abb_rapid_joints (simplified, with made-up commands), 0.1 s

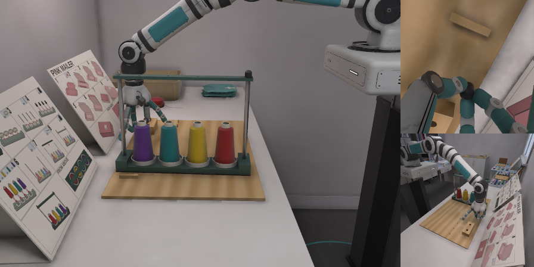R joints 9 73 52 0 55 24, 759 -109 54, 0 0 -100, 84 -55 0, 12, tips 0 -14 146, 105 -34 135, 8 11 146, -8 11 146, -104 -34 136. Torso joints 729. Base. Camera 562 1058 471, -1 -94 -35, -100 1 1
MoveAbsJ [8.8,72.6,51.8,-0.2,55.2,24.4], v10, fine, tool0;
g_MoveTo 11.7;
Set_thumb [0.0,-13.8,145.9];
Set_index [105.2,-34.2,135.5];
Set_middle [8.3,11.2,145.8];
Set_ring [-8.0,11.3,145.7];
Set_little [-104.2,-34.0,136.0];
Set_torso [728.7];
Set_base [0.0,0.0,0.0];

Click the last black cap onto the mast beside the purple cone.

MoveAbsJ [8.1,66.7,55.3,0.3,57.9,24.9], v300, fine, tool0;
g_MoveTo 0.0;
Set_thumb [0.0,7.9,131.1];
Set_index [99.1,-32.2,139.5];
Set_middle [-3.3,-4.5,133.2];
Set_ring [3.1,-4.5,133.1];
Set_little [-98.2,-31.9,139.9];
Set_base [-0.1,0.1,0.0];
